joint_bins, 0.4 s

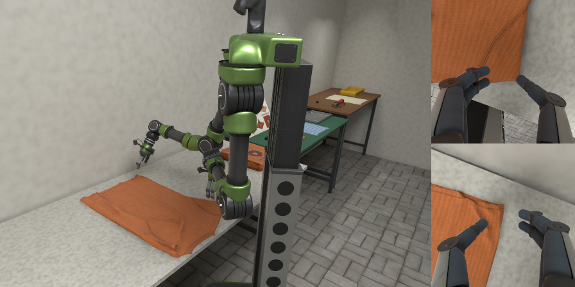R joints 28 13 86 34 -87 68, 587 -432 901, 35 -26 -90, -24 -95 18, 53, tips 0 -36 146, 12 34 147, -12 34 147. L joints -74 -9 110 19 -64 146, 167 -164 887, 6 -3 -100, -24 -97 2, 45, tips 0 32 146, 12 -31 147, -12 -31 147. Torso joints 715. Base. Camera 131 1183 1670, 2 -93 -36, -100 -4 3

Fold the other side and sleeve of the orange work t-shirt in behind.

119 129 126 126 133 135 108 128 128 128 128 128 128 128 128 128 128 128 128 128 128 128 91 128 128 128 128 128 128 128 128 128 128 119 114 128
